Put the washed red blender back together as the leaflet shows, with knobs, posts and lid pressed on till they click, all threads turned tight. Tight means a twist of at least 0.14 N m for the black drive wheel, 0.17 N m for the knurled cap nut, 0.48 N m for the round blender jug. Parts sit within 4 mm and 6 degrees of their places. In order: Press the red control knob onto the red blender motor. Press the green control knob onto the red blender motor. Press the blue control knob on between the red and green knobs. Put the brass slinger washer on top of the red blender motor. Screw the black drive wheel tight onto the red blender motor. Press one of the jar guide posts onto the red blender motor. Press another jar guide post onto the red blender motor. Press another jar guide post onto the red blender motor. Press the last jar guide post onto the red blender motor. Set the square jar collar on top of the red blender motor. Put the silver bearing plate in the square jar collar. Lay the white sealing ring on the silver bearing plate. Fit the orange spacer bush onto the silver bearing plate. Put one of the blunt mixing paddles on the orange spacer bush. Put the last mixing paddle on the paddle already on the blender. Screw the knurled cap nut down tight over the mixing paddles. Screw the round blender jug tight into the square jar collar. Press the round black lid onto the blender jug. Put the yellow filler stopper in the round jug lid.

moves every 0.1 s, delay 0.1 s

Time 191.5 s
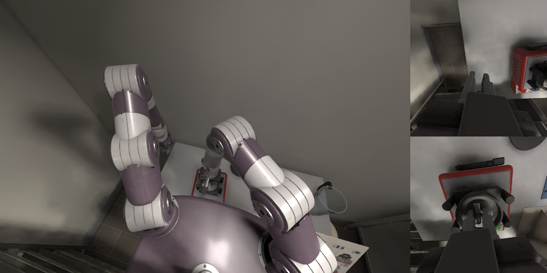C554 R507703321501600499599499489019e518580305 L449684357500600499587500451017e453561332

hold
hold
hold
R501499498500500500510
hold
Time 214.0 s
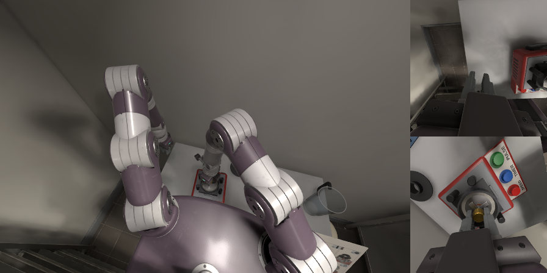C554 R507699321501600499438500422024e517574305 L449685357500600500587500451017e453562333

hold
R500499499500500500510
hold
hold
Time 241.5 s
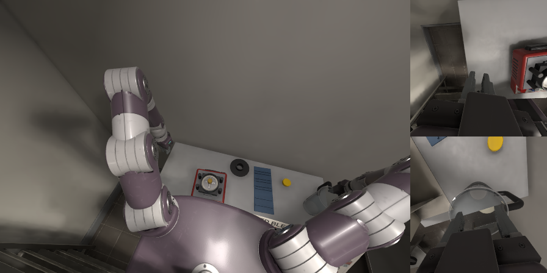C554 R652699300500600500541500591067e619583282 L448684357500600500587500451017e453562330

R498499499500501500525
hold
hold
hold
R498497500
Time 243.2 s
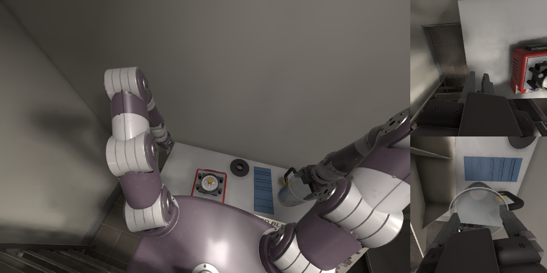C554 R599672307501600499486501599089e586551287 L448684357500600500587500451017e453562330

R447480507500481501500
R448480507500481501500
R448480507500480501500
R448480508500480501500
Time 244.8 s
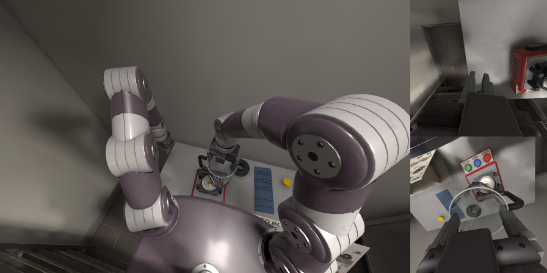C554 R513645320501600500406502535089e538541277 L449683357500600500587500451017e454562330

R477518503500490502500
R491517501501493501500
R499509499
hold
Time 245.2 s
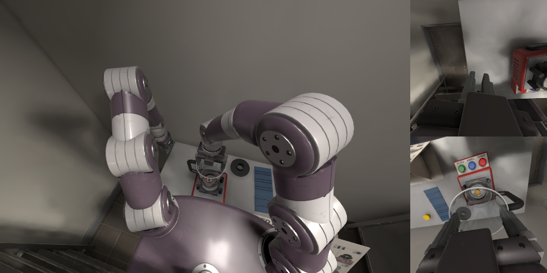C554 R507653321501600500403501524089e532544281 L449683357500600499587500451017e454561330

R500498499
hold
hold
R501499499
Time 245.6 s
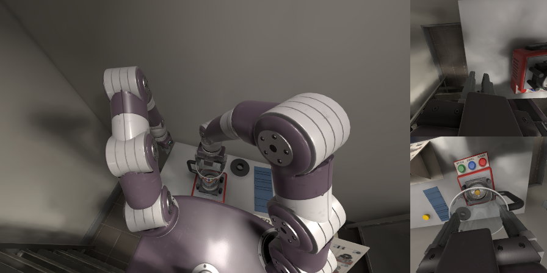C554 R506653321500600500403500525089e532545282 L449683357500600500587500451017e454562330

R502501498
R502503497
R502503497
R502503498
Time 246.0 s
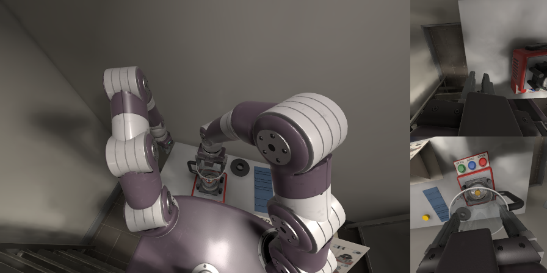C554 R507655321500600500403500525089e532545283 L449683357500600500587500451017e454561330

R501503499
R501504499
R501504498
R501503498
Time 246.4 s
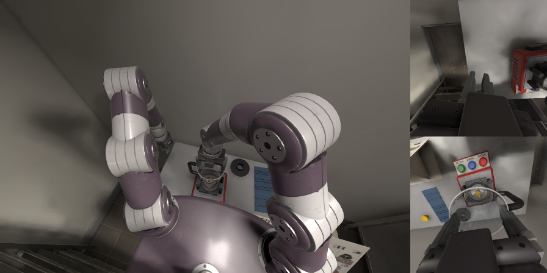C554 R507657321500600500403500525089e531546284 L449683357500600499587500451017e454561330

R500503498
R500503499
R500504498
R500499498
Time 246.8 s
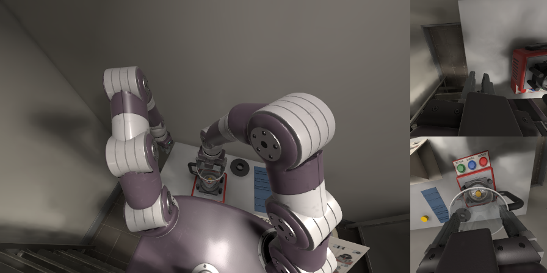C554 R507658321500600500403500525089e530547285 L449683357500600500587500451017e453562330

hold
hold
hold
hold
hold
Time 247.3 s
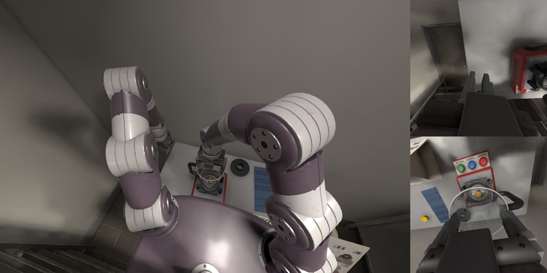C554 R507658321500600500403500525089e530547284 L449683357500600499587500451017e454561330

R501499499500522501500
R500499499500544501500
R500499499500551500500
R500499499501552500500
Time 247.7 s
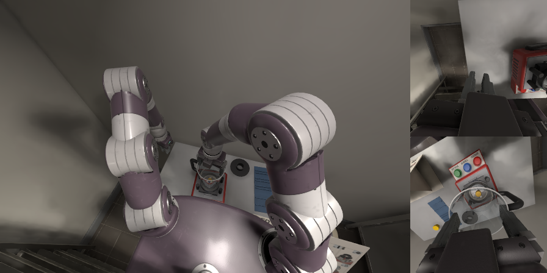C554 R507658321500600500428501570089e530547285 L449683357500600500587500451017e454561330

R500499499501552501500
R500499500500552501500
R500499500500551501500
R500499499501551500500
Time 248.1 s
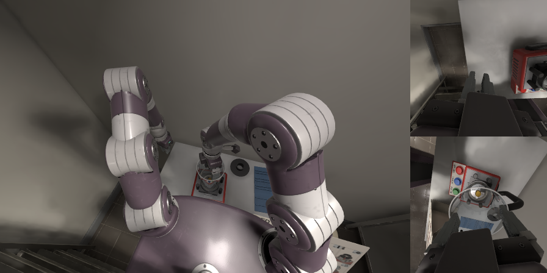C554 R507658321501600499490501599089e530547285 L449683357500600500587500451017e453562330

R500499499501552500500
R501500500501552501500
R501500500501551501500
R501500499501551501500
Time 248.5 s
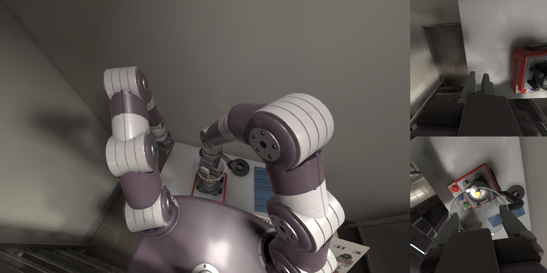C554 R507658321501600500564500577089e530547285 L449683357500600500587500451017e454562330

R501499499501551500500
R501499500500552500500
R501499499500552500500
R501500498501551500500
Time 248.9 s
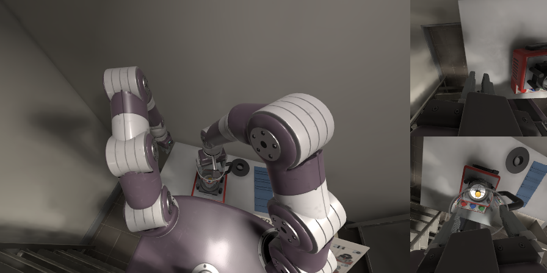C554 R507658321500600499600500509089e531547285 L449683357500600499587500451017e454562330

R501500498501551500500
R501499499500551500500
R501499499500552500500
R501500498500552500500
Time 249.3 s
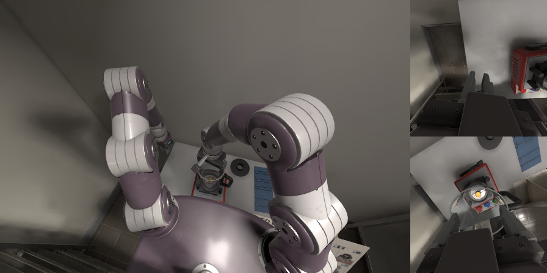C554 R507658321500600499577499436089e531547285 L449683357500600500587500451017e454562330

R501500498500551500500
R501500498500551500500
R501500498500552501500
R501500498500552501500
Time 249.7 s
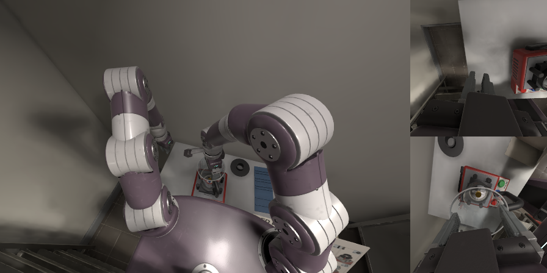C554 R507659321500600499498499400089e531547285 L449683357500600499587500451017e454562330

R500500498500551501500
R500500498500548500500
R500500497500530501500
hold
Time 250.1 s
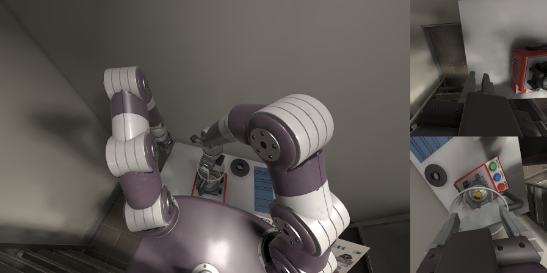C554 R507659321500600499440500420089e531547285 L449683357500600499587500451017e454562330

hold
hold
R501500498500500501490
R501500498500500501490
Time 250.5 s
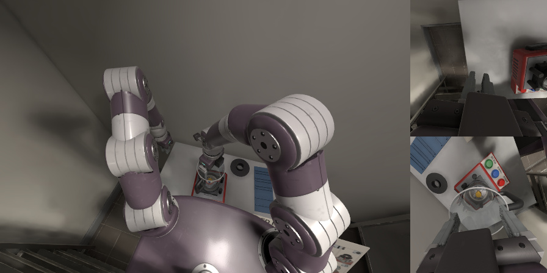C554 R507659321500600499437500422088e531547285 L449683357500600499587500451017e454562330

R501499499500500501497
hold
R500499499500496500500
R500499499500478500500
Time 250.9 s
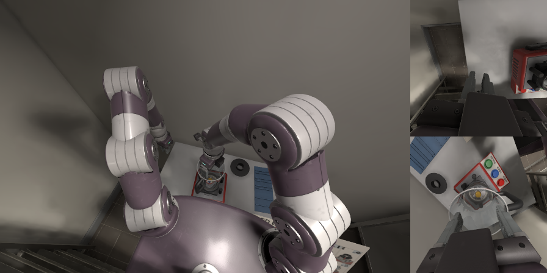C554 R507659321500600499437499422076e531547285 L449683357500600500587500451017e454562330

R500499499500459500500
R501499499501450500500
R501499499501448500500
R501499499500449500500
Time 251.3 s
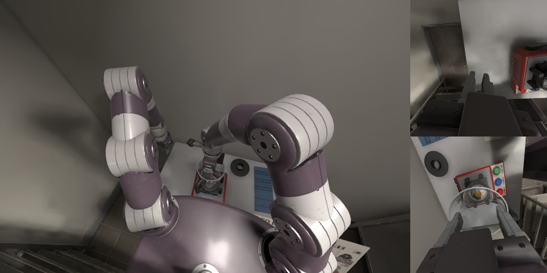C554 R507659321500600500503500400076e531547285 L449683357500600500587500451017e454562330

R501500499500449500500
R501500499500449500500
R501499498500448500500
R501499498500448500500
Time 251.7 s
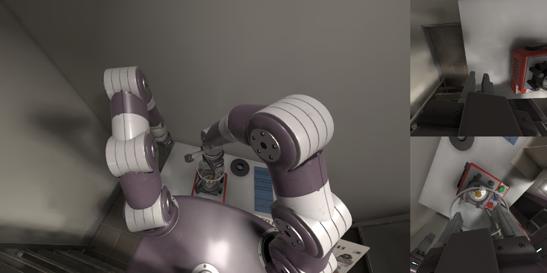C554 R507659321500600500565500424076e531547285 L449683357500600499587500451017e454562330

R500499499500449500500
R500499499500449500500
R501499498500449500500
R501499499500449500500
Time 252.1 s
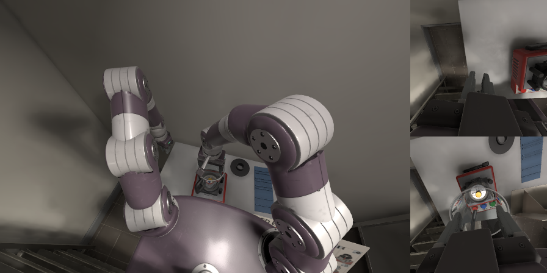C554 R507659321500600500600500493076e531547285 L449683357500600500587500451017e454562330

R501499499500449500500
R501500498500448500500
R501500498500448500500
R501499499500449500500
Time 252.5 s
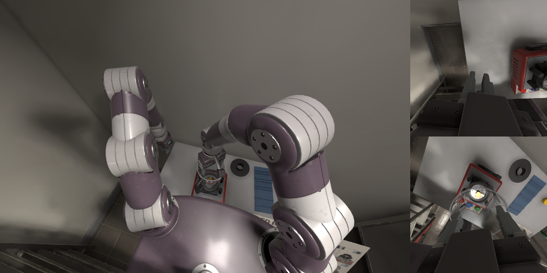C554 R507659321500600500576500565076e531548285 L449683357500600500587500451017e454562330

R501499499501449500500
R501499499501449500500
R500499498500449500500
R500499499500449500500
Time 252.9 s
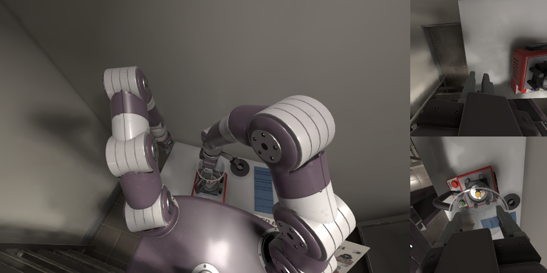C554 R507659321500600500509500600076e531548284 L449683357500600500587500451017e454562330

R501499499500448500500
R501499499500448500500
R501500498501449500500
R501500498501449500500
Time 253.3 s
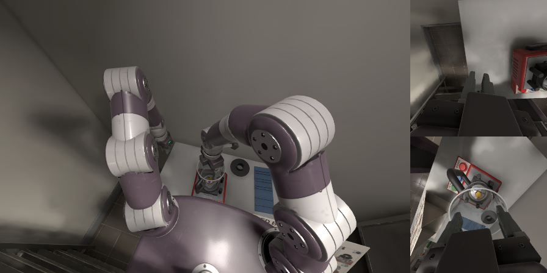C554 R507659321500600500436500577076e531548284 L449683357500600499587500451017e454562330

R501499498500452500500
R501499499500470500500
R501499499500490500517
hold
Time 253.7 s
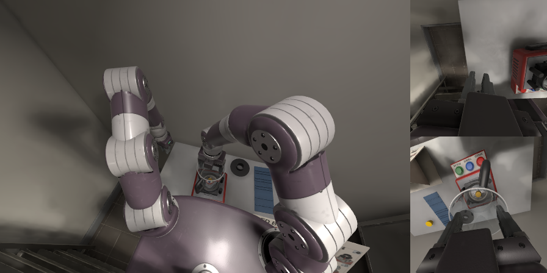C554 R507659321500600500405500531078e531548284 L449683357500600500587500451017e454562330

hold
hold
R500499499500504500500
R500499499500523500500
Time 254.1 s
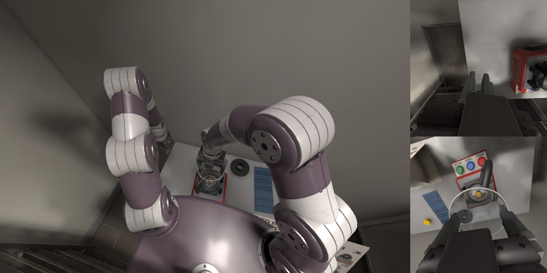C554 R507659321500600499406500533089e531548285 L449683357500600500587500451017e454562330

R500499499501543500500
R500499499501551500500
R501499499500552500500
R501500499500553501500
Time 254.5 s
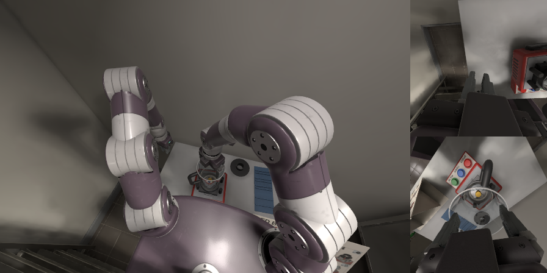C554 R507659321501600500450501587089e531548285 L449683357500600499587500451017e454562330

R501500498501553501500
R500499498500553500500
R500499499500552500500
R501500498501552501500
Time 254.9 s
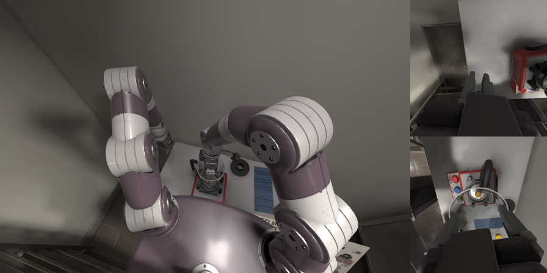C554 R507659321501600500528500596089e531548284 L449683357500600499587500451017e454562330

R501500498501552501500
R500500499500553500500
R500500499500553500500e498498503 Le500500499
R500500498501552500500
